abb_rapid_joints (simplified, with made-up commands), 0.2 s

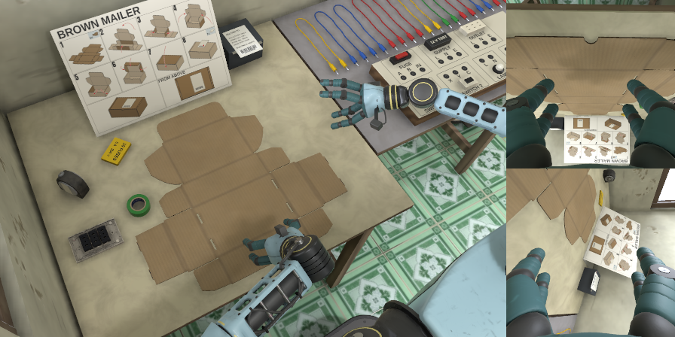R joints 37 51 -50 88 112 -27 -57, 609 -161 157, 59 72 -37, 24 29 93, 112, tips 19 -65 131, 19 65 131, -19 65 131, -19 -65 131. L joints 42 57 -79 137 17 -79 -12, 404 152 91, 57 -4 -82, 7 100 0, 90, tips 19 53 131, 19 -53 131, -19 -53 131, -19 53 131. Torso joints 757. Base. Camera 94 435 1098, 42 -30 -86, -53 -85 3
T_ROB_R: MoveAbsJ [36.9,51.0,-49.7,88.5,111.6,-27.4,-57.5], v10, fine, tool0;
T_ROB_R: g_MoveTo 111.7;
T_ROB_R: Set_thumb [18.6,-64.6,131.3];
T_ROB_R: Set_index [18.6,65.2,131.3];
T_ROB_R: Set_middle [-18.6,65.2,131.3];
T_ROB_R: Set_ring [-18.6,-65.2,131.3];
T_ROB_L: MoveAbsJ [42.0,57.5,-78.6,136.7,17.1,-78.7,-12.2], v10, fine, tool0;
T_ROB_L: g_MoveTo 89.8;
T_ROB_L: Set_thumb [18.6,53.0,131.1];
T_ROB_L: Set_index [18.6,-53.0,130.9];
T_ROB_L: Set_middle [-18.6,-52.6,131.0];
T_ROB_L: Set_ring [-18.6,52.9,131.1];
Set_torso [757.0];
Set_base [0.0,0.0,0.0];

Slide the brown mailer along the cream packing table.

T_ROB_R: MoveAbsJ [35.4,49.8,-48.9,87.0,112.4,-27.5,-60.1], v50, fine, tool0;
T_ROB_R: g_MoveTo 105.8;
T_ROB_R: Set_thumb [18.6,-60.5,130.9];
T_ROB_R: Set_index [18.6,60.9,130.9];
T_ROB_R: Set_middle [-18.6,60.9,130.9];
T_ROB_R: Set_ring [-18.6,-60.8,131.1];
T_ROB_L: MoveAbsJ [38.7,55.6,-82.3,130.1,10.7,-72.8,-10.4], v200, fine, tool0;
T_ROB_L: g_MoveTo 90.1;
T_ROB_L: Set_thumb [18.6,53.1,130.7];
T_ROB_L: Set_index [18.6,-53.4,130.8];
T_ROB_L: Set_middle [-18.6,-53.2,130.9];
T_ROB_L: Set_ring [-18.6,53.4,130.8];
